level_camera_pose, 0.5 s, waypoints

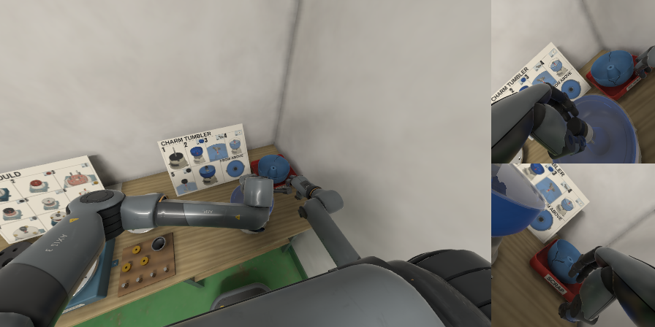R 221 653 410, 1 95 31, -40 -28 87, 46, tips 17 15 123, 26 78 124, 6 78 124, -13 40 67. L 27 553 329, 1 100 -1, 24 -1 -97, 36, tips 16 -21 123, 26 -72 125, 6 -73 124, -13 -40 67. Base. Head -14 49. Camera 770, 0 75 66, 100 0 0
R555663352501595531460472587046t500500500i500500500m500500500r500500500 L507638332501600499524499403036t500500500i500500500m500500500r500500500 B500500500 E500500

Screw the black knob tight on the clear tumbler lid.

R555663353501595531460472587046t499501500m500499500r500501498 L507638332500600500509500400012t502486498i500508499m500506499r500500497
